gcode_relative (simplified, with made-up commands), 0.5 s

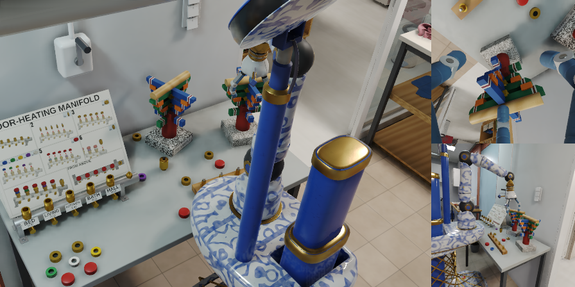R 348 -207 1053, 14 -10 -99, 96 25 11, 96, tips 0 -56 147, 48 28 147, -48 28 147. Base. Camera -596 801 1964, 56 -52 -64, -62 -78 9

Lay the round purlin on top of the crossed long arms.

G91 G1 X-10.1 Y5.9 Z-5.9 A-0.6 B-0.9 C1.9 S96.5
